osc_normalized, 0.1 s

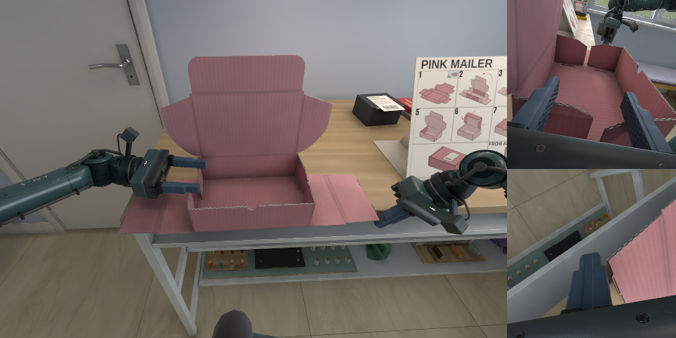R 425 -318 -13, 17 51 -84, 15 83 53, 0. L 507 89 80, -8 -99 -8, -100 8 -2, 67. Base. Head -4 40. Camera 112 -6 422, 76 -5 -64, -7 -100 0

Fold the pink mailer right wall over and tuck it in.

[0.002, 0.025, 0.082, 0.008, -0.001, 0.001, 1.00, 0.000, 0.000, 0.000, 0.000, 0.000, 0.000, -0.24, 0.000, 0.000, 0.000, 0.000, 0.000]
